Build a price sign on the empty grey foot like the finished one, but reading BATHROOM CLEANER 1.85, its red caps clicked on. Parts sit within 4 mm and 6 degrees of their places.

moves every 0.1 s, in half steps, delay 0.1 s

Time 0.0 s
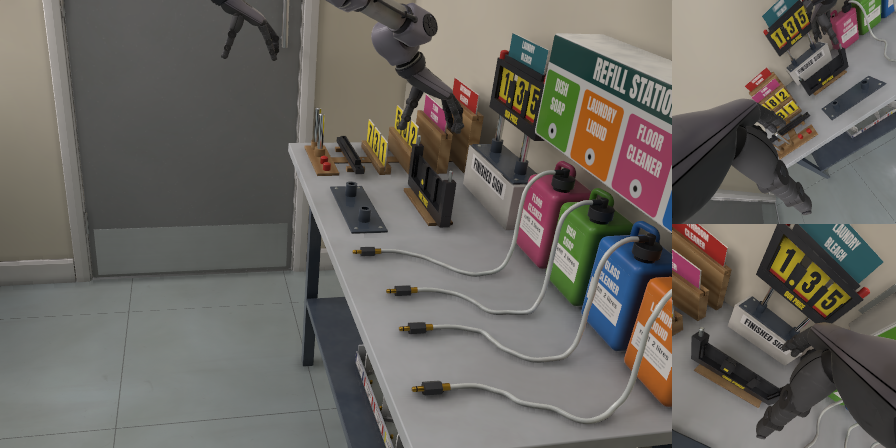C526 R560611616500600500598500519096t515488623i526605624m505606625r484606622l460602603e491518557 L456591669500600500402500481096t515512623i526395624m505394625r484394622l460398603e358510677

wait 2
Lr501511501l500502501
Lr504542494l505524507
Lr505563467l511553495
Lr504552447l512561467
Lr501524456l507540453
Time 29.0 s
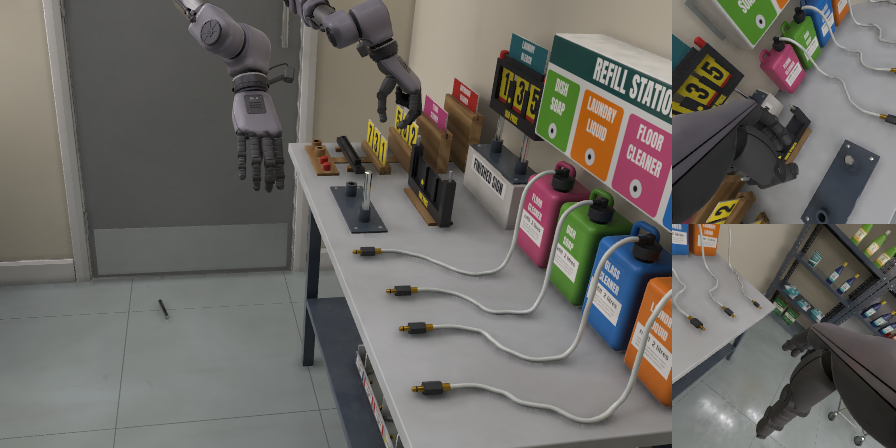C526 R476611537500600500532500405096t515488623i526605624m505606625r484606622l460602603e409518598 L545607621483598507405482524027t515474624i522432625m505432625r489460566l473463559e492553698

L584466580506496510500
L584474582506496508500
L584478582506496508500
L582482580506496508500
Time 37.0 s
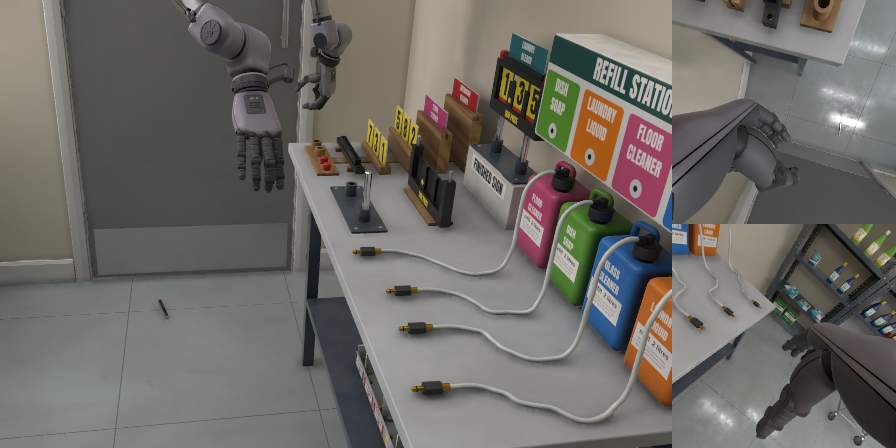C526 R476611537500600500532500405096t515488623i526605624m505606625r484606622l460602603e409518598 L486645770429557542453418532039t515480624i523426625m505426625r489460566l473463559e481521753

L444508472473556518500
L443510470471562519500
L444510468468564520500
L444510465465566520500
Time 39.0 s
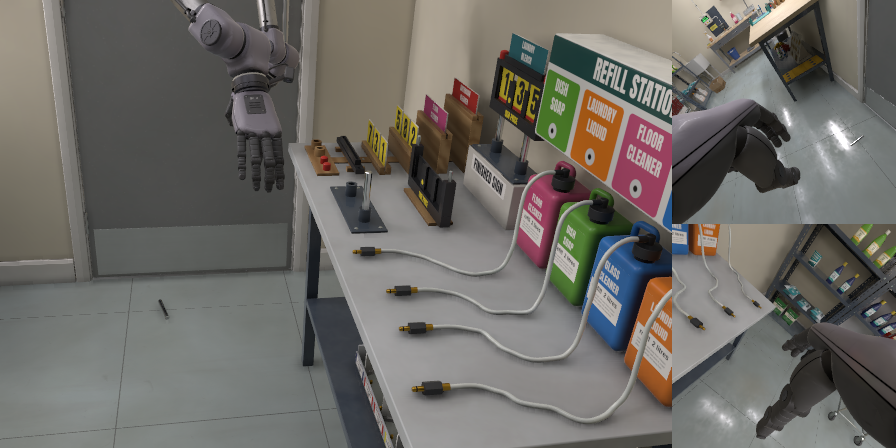C526 R476611537500600500532500405096t515488623i526605624m505606625r484606622l460602603e409518598 L447653726500600506597499525039t515480624i523426625m505426625r489460566l473463559e453530749

L493498488490510501500
hold
L499500497
hold
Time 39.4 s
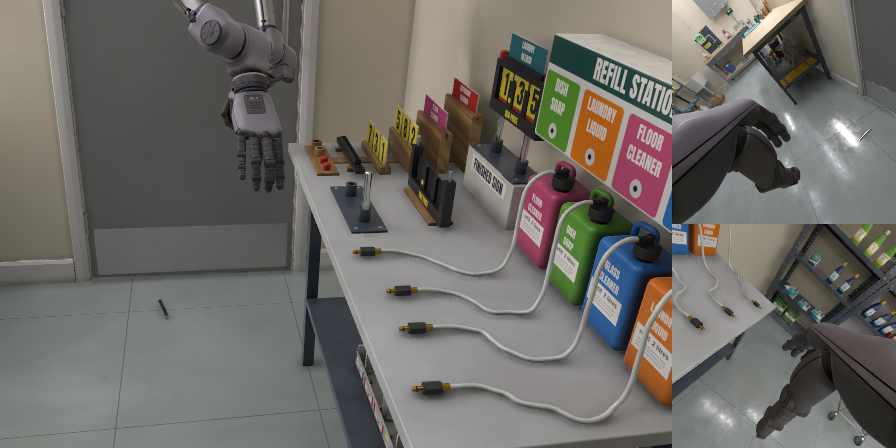C526 R476611537500600500532500405096t515488623i526605624m505606625r484606622l460602603e409518598 L446653724500600500598500519039t515480624i523426625m505426625r489460566l473463559e452530748

hold
B497499502
B490495507
B479489514
B468483521
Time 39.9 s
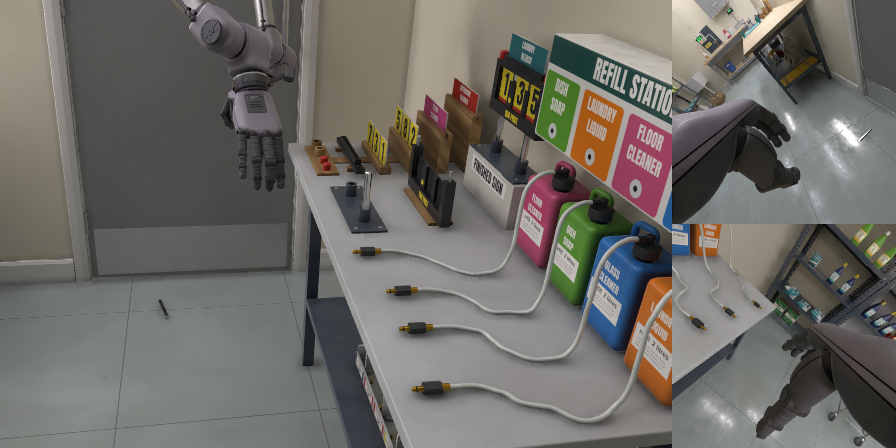C526 R477611540500600500533500406096t515488623i526605624m505606625r484606622l460602603e407518601 L444653725500600500598500520039t515480624i523426625m505426625r489460566l473463559e448530752

B458478528
B450474533
B444471537
B441468540
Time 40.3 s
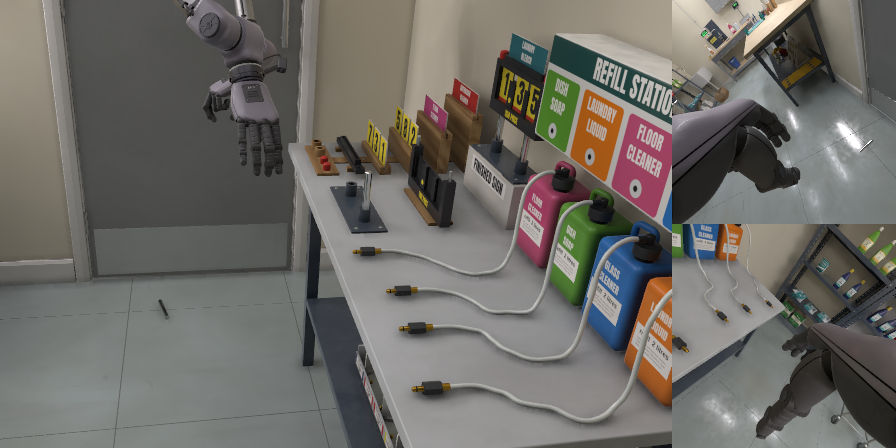C526 R473611560500600500540500409096t515488623i526605624m505606625r484606622l460602603e398518616 L425653742500600500596500528039t515480624i523426625m505426625r489460566l473463559e425530771

B439467542
B441468540
B444470538
B449472535
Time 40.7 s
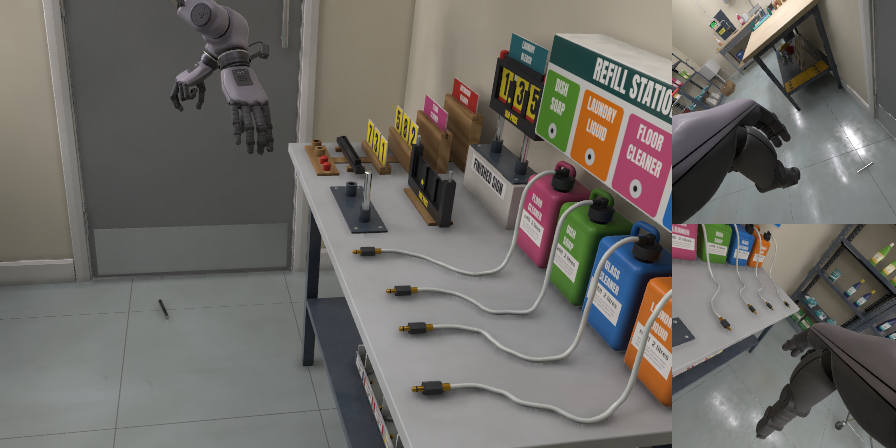C526 R465611587500600500551500414096t515488623i526605624m505606625r484606622l460602603e384518634 L396653763500600500592500539039t515480624i523426625m505426625r489460566l473463559e394530791

B455476530
B465482523
B476488516
B488494509
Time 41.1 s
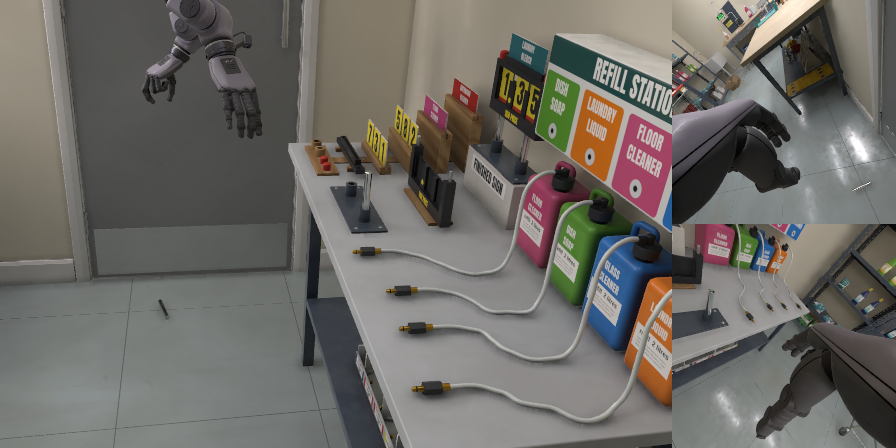C526 R457611606500600500557500418096t515488623i526605624m505606625r484606622l460602603e375518644 L374653775500600500588500547039t515480624i523426625m505426625r489460566l473463559e372530801

hold
hold
hold
hold
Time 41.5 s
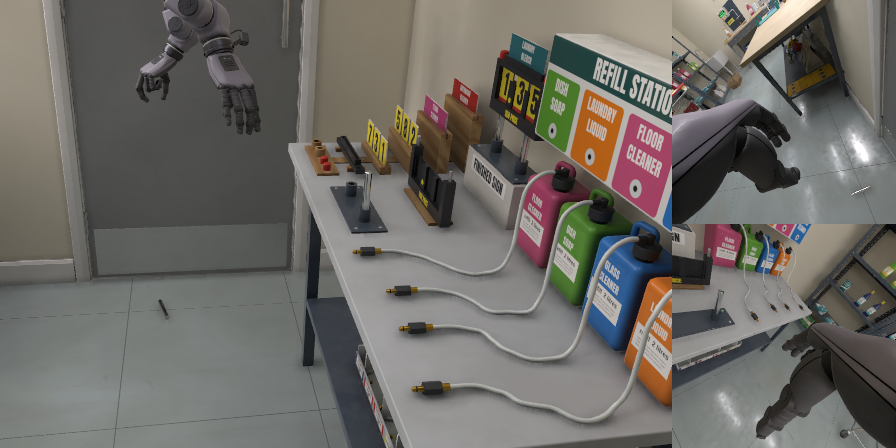C526 R457611607500600500558500419096t515488623i526605624m505606625r484606622l460602603e374518645 L373653776500600500588500547039t515480624i523426625m505426625r489460566l473463559e371530802

hold
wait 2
R500504500e500504500 L500504500
R500510500e500510500 L500510500
R500518500e500518500 L500518500e500518500
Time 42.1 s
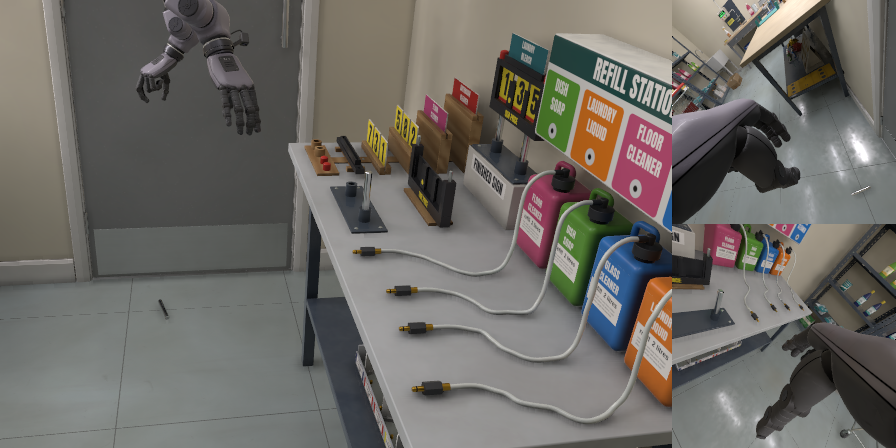C526 R457612607500600500558500419096t515488623i526605624m505606625r484606622l460602603e374519645 L372654776500600500588500547039t515480624i523426625m505426625r489460566l473463559e371531802

R500524500e500524500 L500524500e500524500
R500532500e500532500 L500530500e500530500
R500536500e500536500 L500536500e498536501
R500544500e495552507 L500542500e500542500
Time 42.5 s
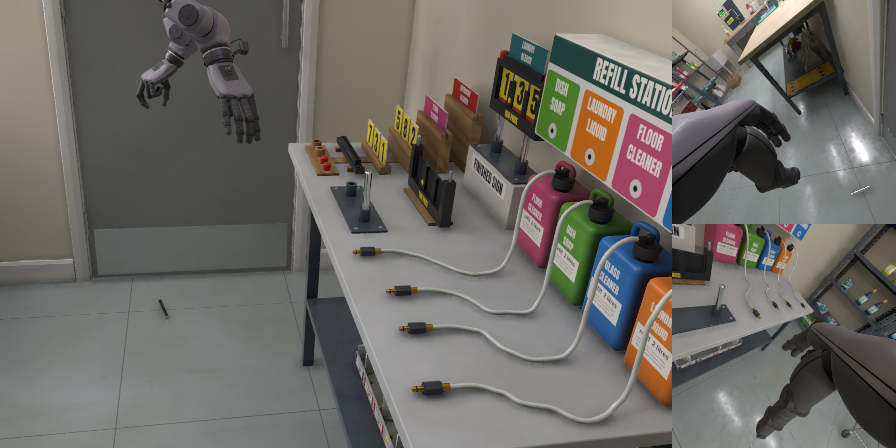C526 R457618607500600500558500419096t515488623i526605624m505606625r484606622l460602603e374526645 L372660776500600500588500547039t515480624i523426625m505426625r489460566l473463559e371537802

R500548500e492562509 L500548500e500548497
R500556500e492564509 L500554500e502552496
R502558499e494558505 L500558500e502556493
R503554497e497552503 L500554500e502552496
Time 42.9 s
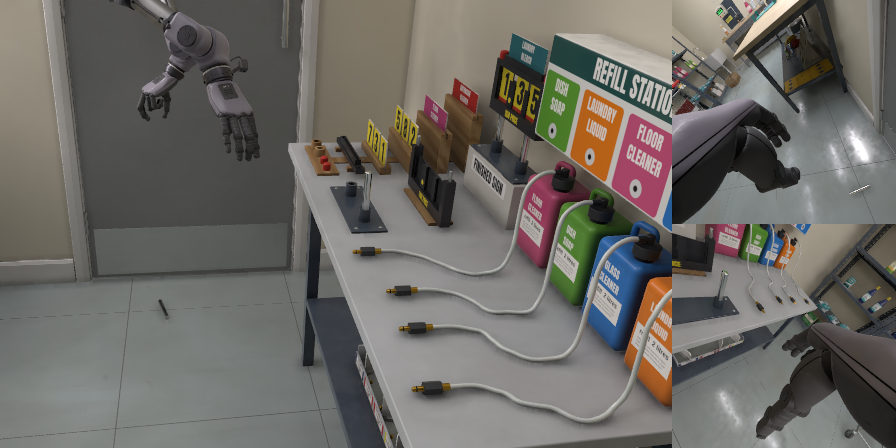C526 R456629607501600500558499419096t515488623i526605624m505606625r484606622l460602603e373538646 L372671776500600500588500547039t515480624i523426625m505426625r489460566l473463559e372547801

R504552499e498550501 L500550500e500550497
R503550500e500548500 L500546500e500546500
R503552500e500548500 L500548500e500548500
R503550497e500548500 L500548500e500548500
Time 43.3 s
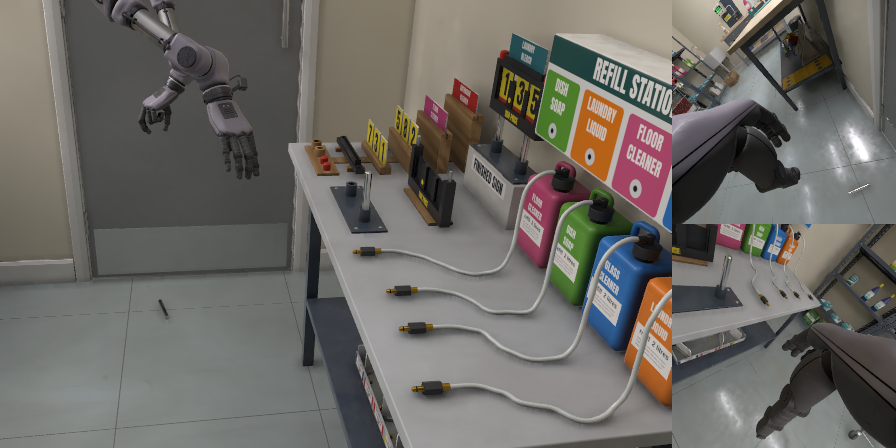C526 R456639608501600500558499419096t515488623i526605624m505606625r484606622l460602603e373548647 L372681776500600500588500547039t515480624i523426625m505426625r489460566l473463559e372557801

R503550497e500548500 L500548500e500548500
R503550497e500548500 L500548500e500548500
R503550500e500548500 L500548500e500548500
R504550499e500546500 L500548500e500546500
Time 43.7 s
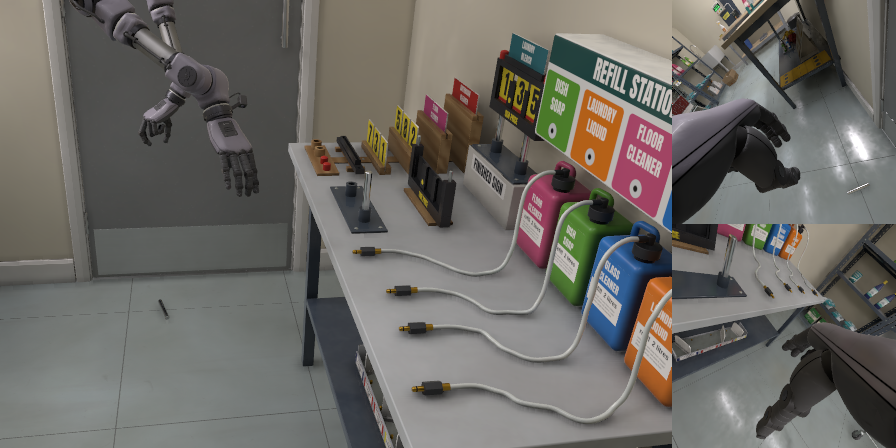C526 R456649607501600500558499419096t515488623i526605624m505606625r484606622l460602603e373558646 L372691776500600500588500547039t515480624i523426625m505426625r489460566l473463559e372567801

R504550499e498548501 L500548500e502548499
R503550497e498548501 L500548500e502548499
R502552499e498550501 L500550500e502550499
R502552499e500548500 L500548500e500548500
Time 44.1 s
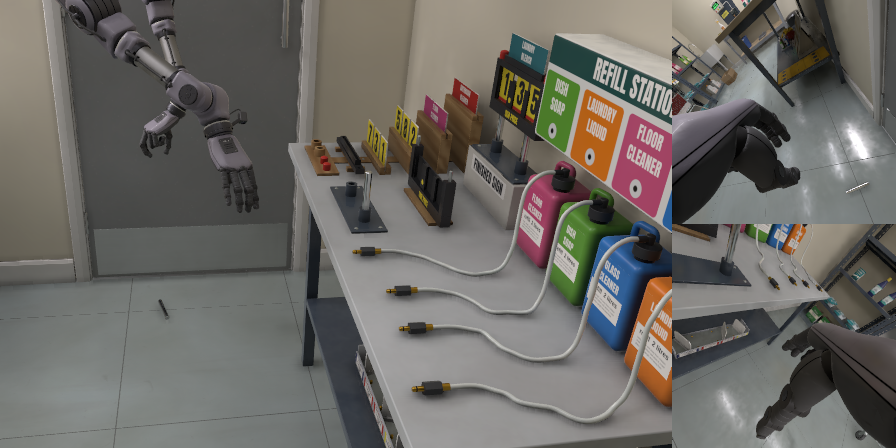C526 R456659608501600500558499419096t515488623i526605624m505606625r484606622l460602603e373568647 L372701776500600500588500547039t515480624i523426625m505426625r489460566l473463559e372578801

R504550499e500546500 L500546500e500546500
R504550499e500548500 L500548500e500548500
R504552499e498548501 L500550500e502550499
R503550497e498548501 L500548500e502548499
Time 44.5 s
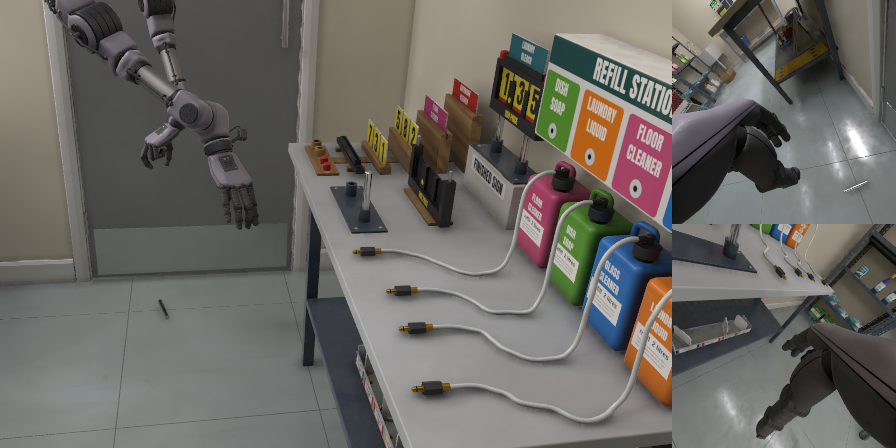C526 R457669608501600500558499419096t515488623i526605624m505606625r484606622l460602603e373578646 L372711776500600500588500547039t515480624i523426625m505426625r489460566l473463559e372588801

R502552499e498548501 L500548500e502548499
R502552499e500548500 L500548500e502548499
R504550499e500548500 L500548500e500548500
R504548499e500548500 L500548500e500548500
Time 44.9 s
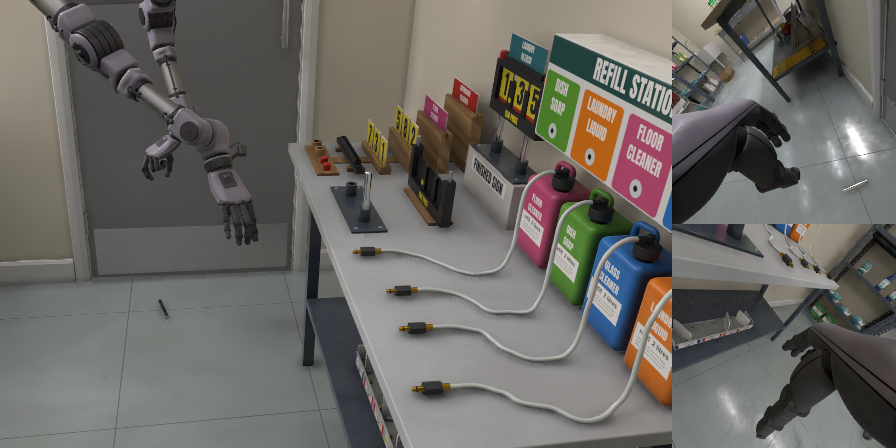C526 R456679608501600500558499419096t515488623i526605624m505606625r484606622l460602603e373588646 L372721776500600500588500547039t515480624i523426625m505426625r489460566l473463559e372598801

R504550499e500548500 L500548500e502548499
R503548497e500546500 L500546500e500546500
R502550499e500548500 L500546500e500546500
R503550497e498548501 L500548500e502548499
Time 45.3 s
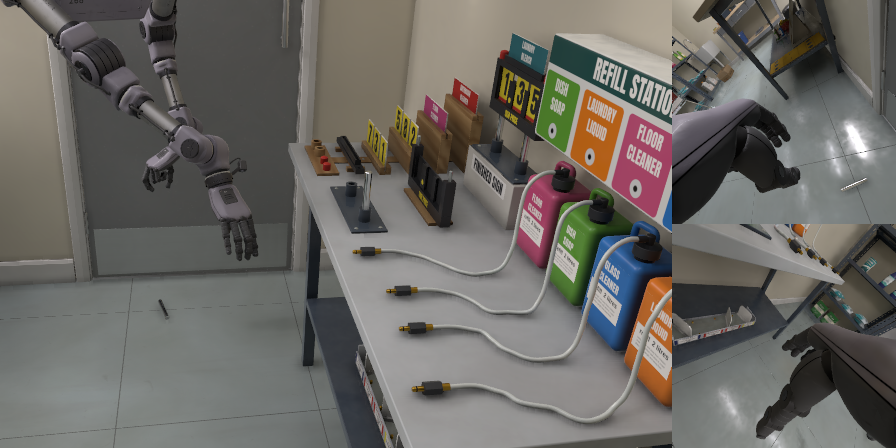C526 R457689607501600500558499419096t515488623i526605624m505606625r484606622l460602603e373598646 L372730776500600500588500547039t515480624i523426625m505426625r489460566l473463559e372607801

R503552500e498550501 L502550499e502550499
R504550499e500548500 L500548500e500548500
R504550499e500546500 L500548500e500546500
R502550499e500548500 L500550500e502548499
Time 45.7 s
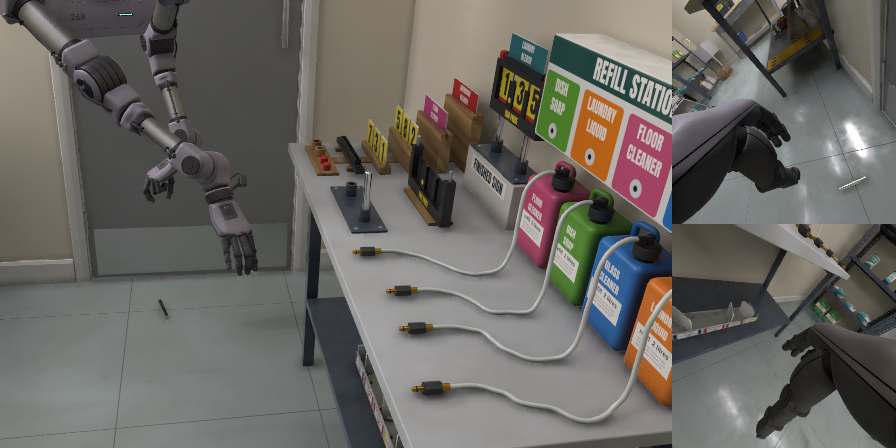C526 R457699608501600500558499419096t515488623i526605624m505606625r484606622l460602603e373608646 L372740776500600500588500547039t515480624i523426625m505426625r489460566l473463559e372617801

R502550499e500548500 L500548500e500548500
R503544497e502544499 L500542500e498542504
R502538499e511524488 L500536500e495538507
R503530500e510514490 L500528500e498530504
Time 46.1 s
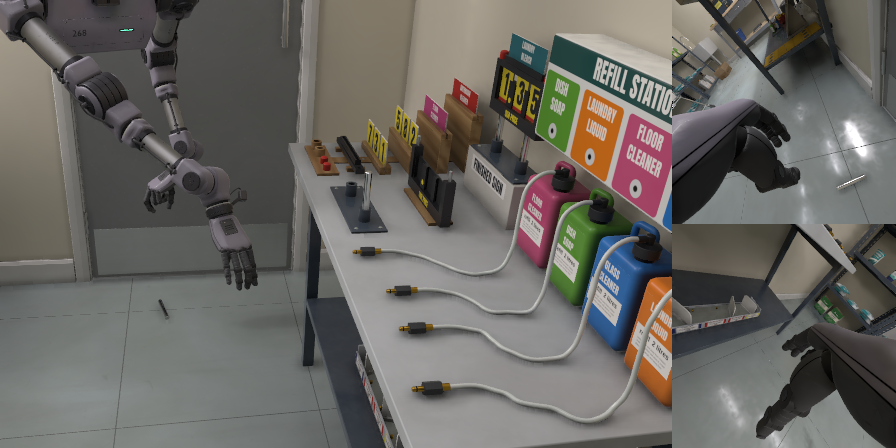C526 R457708608500600500558500419096t515488623i526605624m505606625r484606622l460602603e374616646 L372749776500600500588500547039t515480624i523426625m505426625r489460566l473463559e371626802

R502520499e505514493 L500522500e498522501
R500514500e500514500 L500514500e500514500
Re500508500 L498508501
hold
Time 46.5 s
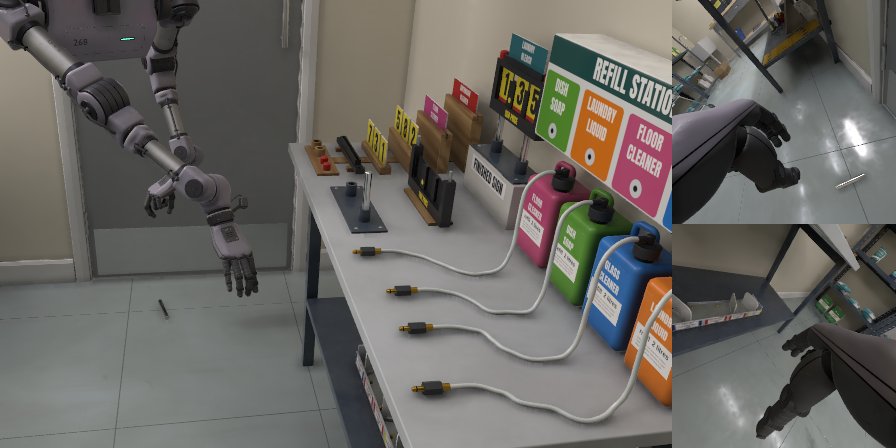C526 R457711607500600500558500419096t515488623i526605624m505606625r484606622l460602603e374618645 L372752776500600500588500547039t515480624i523426625m505426625r489460566l473463559e371630802

R500500500
hold
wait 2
R500504500e500504500 L500504500
R500510500e500510500 L500510500
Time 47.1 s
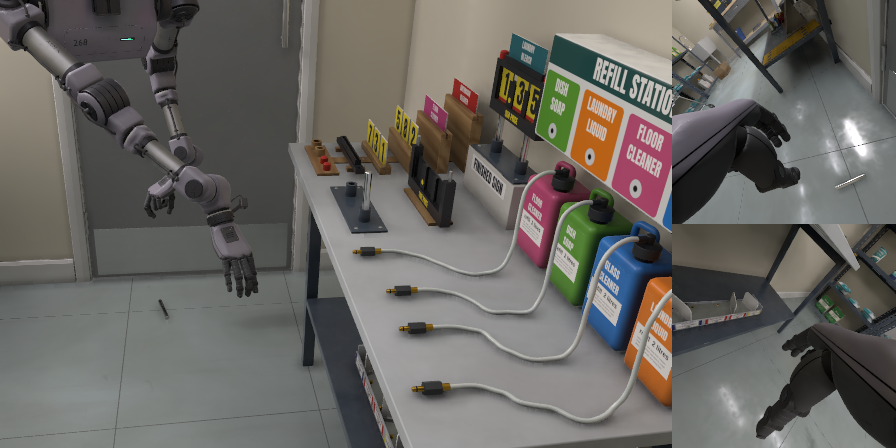C526 R457711607500600500558500419096t515488623i526605624m505606625r484606622l460602603e374618645 L372752776500600500588500547039t515480624i523426625m505426625r489460566l473463559e371630802

R500518500e500518500 L500518500e500518500
R500528500e500526500 L500526500e500526500
R500536500e500534500 L500534500e500534500
R500542500e498546501 L500542500e500542500
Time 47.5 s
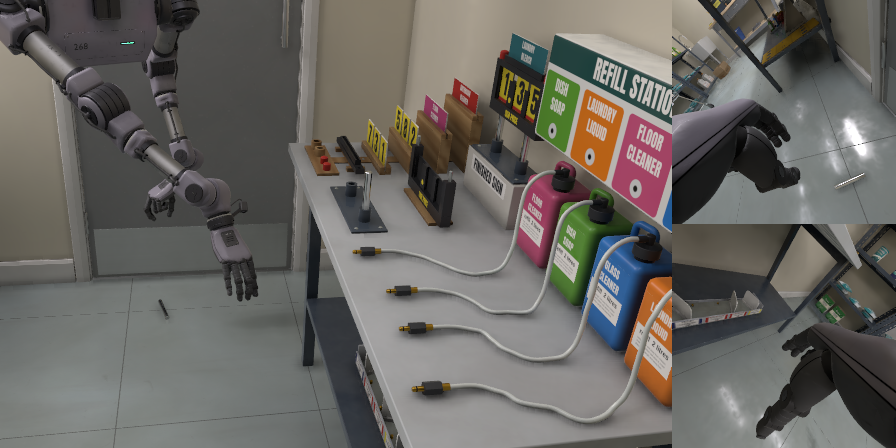C526 R457716607500600500558500419096t515488623i526605624m505606625r484606622l460602603e374624645 L372757776500600500588500547039t515480624i523426625m505426625r489460566l473463559e371635802

R500548500e492562509 L500550500e502548496
R500558500e489568512 L500558500e503554495
R500558500e492562506 L500558500e503554495
R502554499e497552503 L500552500e502552496
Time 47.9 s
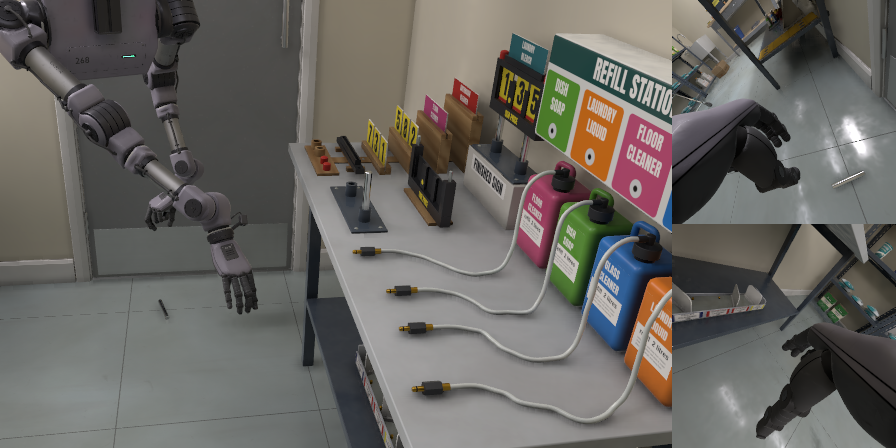C526 R457726608500600500558500419096t515488623i526605624m505606625r484606622l460602603e373636646 L372767776500600500588500547039t515480624i523426625m505426625r489460566l473463559e372646801

R503552497e498550501 L502550499e500550497
R503550497e500548500 L500548500e500548500
R503548500e500546500 L500546500e500546500
R503554500e498548501 L500550500e502550499
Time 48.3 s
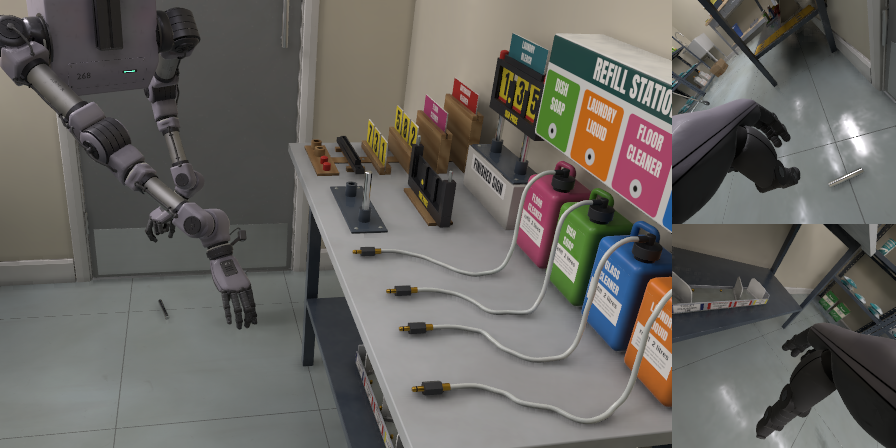C526 R457736607501600500558499419096t515488623i526605624m505606625r484606622l460602603e373646646 L372778776500600500588500547039t515480624i523426625m505426625r489460566l473463559e372656801

R503554500e498550501 L500552500e502550499
R503552497e498548501 L500550500e502548499
R503548497e500548500 L500546500e498546501
R503548497e500548500 L500546500e498546501
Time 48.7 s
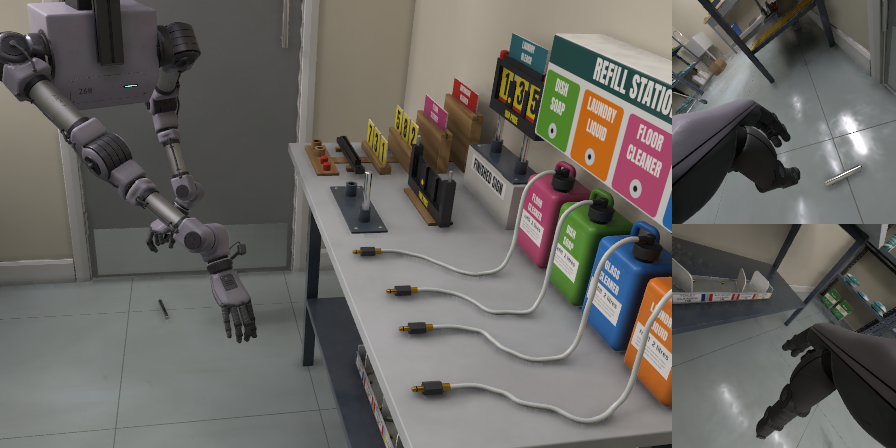C526 R456746608501600500559499419096t515488623i526605624m505606625r484606622l460602603e373656646 L372788776500600500588500547039t515480624i523426625m505426625r489460566l473463559e372666801

R504548499e500548500 L500546500e500546500
R503550500e500548500 L500548500e502548499
R503552500e500548500 L500550500e502548499
R502552499e498548501 L500550500e502548499
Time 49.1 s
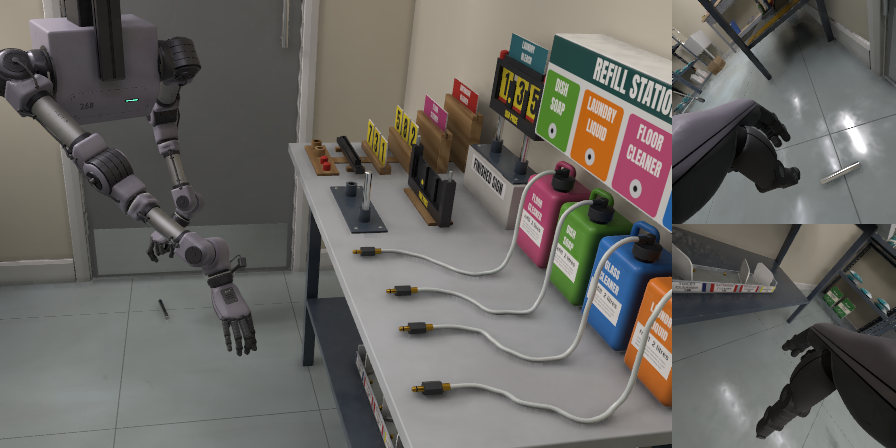C526 R457756608501600500558499419096t515488623i526605624m505606625r484606622l460602603e373666646 L372798776500600500588500547039t515480624i523426625m505426625r489460566l473463559e372676801

R502552499e498550501 L500550500e502550499
R503550497e500548500 L500546500e500546500
R503550497e500546500 L500546500e500546500
R503552500e500548500 L500550500e502548499
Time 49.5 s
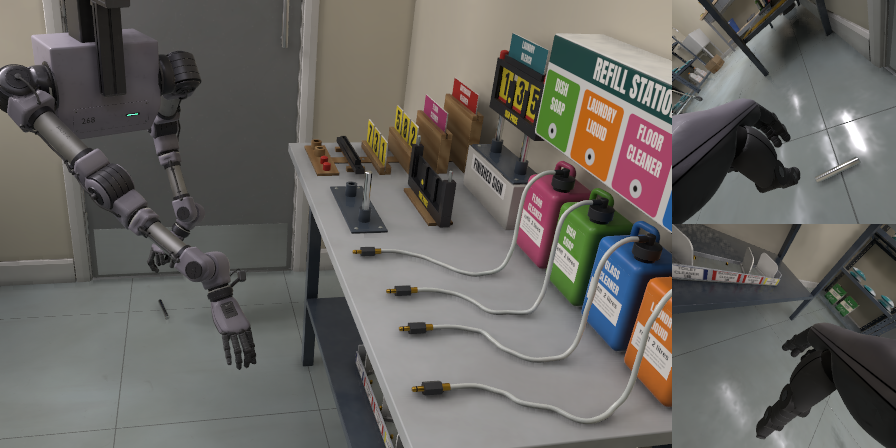C526 R457766607501600500558499419096t515488623i526605624m505606625r484606622l460602603e373676646 L372807776500600500588500547039t515480624i523426625m505426625r489460566l473463559e372686801

R502550499e500548500 L500550500e502550499
R504548499e500548500 L500548500e500548500
R503550497e498548501 L500548500e500548500
R502552499e498550501 L500550500e502548499
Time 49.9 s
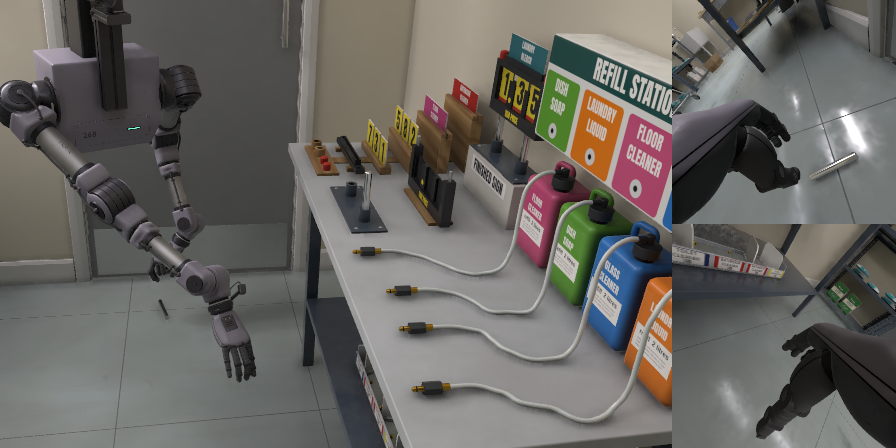C526 R457776607501600500558499419096t515488623i526605624m505606625r484606622l460602603e373686646 L372818776500600500588500547039t515480624i523426625m505426625r489460566l473463559e372696801

R502548499e500546500 L500544500e500546500
R503542500e505538496 L500540500e498540504
R503532500e511518488 L500532500e497534505
R502522499e508510491 L500522500e498524504
